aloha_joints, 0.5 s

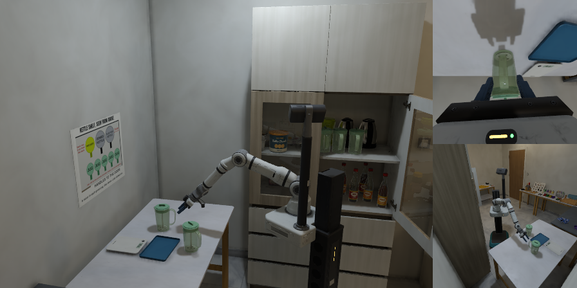R joints -28 64 75 -76 -16 60, 740 421 149, 48 55 -69, -76 65 -1, 52. Torso joints 600. Base. Camera -1161 1678 1255, 74 -62 -27, -64 -77 -1
[-0.481, 1.122, 1.310, -1.325, -0.275, 1.044, 0.47, 0.600, 0.000, 0.000, 0.000]

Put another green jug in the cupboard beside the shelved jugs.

[-0.484, 1.188, 1.207, -1.461, -0.273, 1.181, 0.47, 0.600, 0.000, 0.000, 0.000]
